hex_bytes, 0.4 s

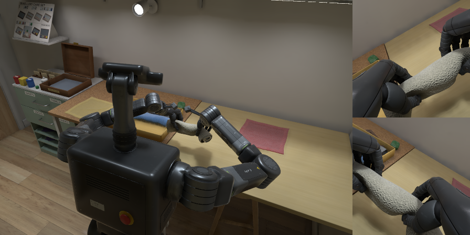R 108 724 1001, -25 96 12, 28 -5 96, 15, tips 16 29 124, 21 61 126, 4 59 126, -13 54 122, -28 54 109. L 6 724 1047, 25 96 -10, -53 5 -84, 14, tips 18 -31 125, 21 -61 125, 4 -58 126, -13 -54 122, -28 -54 109. Base. Camera 1602, 0 54 84, 100 1 0

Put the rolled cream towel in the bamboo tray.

81580B80A8037F9801FDE8008008008008008008008008008008008008008008007E77FD7FE80580C808FEA8008008008008008008008008008008008008008008008DCB6A806
